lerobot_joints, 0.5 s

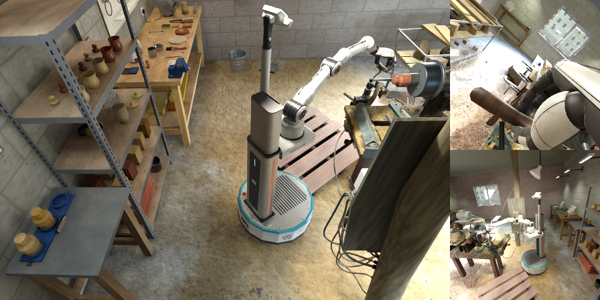R joints -9 56 39 -60 54 41, 973 33 272, 26 -20 -94, 85 -41 32, 26, tips 22 39 177, 30 86 178, 5 85 178, -18 81 172, -39 83 155. Torso joints 574. Base. Camera -965 -942 1387, 33 61 -72, 85 -53 -5
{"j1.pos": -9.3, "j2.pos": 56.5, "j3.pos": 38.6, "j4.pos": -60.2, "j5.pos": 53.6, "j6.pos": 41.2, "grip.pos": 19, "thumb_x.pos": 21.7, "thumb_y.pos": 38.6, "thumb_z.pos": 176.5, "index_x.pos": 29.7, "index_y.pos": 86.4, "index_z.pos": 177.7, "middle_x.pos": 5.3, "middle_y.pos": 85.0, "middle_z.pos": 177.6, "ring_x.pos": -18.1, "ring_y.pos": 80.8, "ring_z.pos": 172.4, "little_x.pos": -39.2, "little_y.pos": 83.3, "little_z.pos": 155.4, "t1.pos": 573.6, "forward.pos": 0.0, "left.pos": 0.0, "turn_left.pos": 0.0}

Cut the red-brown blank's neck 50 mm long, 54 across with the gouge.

{"j1.pos": -9.2, "j2.pos": 55.9, "j3.pos": 39.6, "j4.pos": -60.8, "j5.pos": 53.4, "j6.pos": 41.2, "grip.pos": 8, "thumb_x.pos": 17.7, "thumb_y.pos": 66.3, "thumb_z.pos": 167.7, "index_x.pos": 29.1, "index_y.pos": 72.4, "index_z.pos": 172.8, "middle_x.pos": 5.9, "middle_y.pos": 74.2, "middle_z.pos": 173.0, "ring_x.pos": -17.8, "ring_y.pos": 78.1, "ring_z.pos": 171.5, "little_x.pos": -39.1, "little_y.pos": 83.2, "little_z.pos": 155.4, "t1.pos": 573.7, "forward.pos": -0.1, "left.pos": -0.1, "turn_left.pos": 0.0}
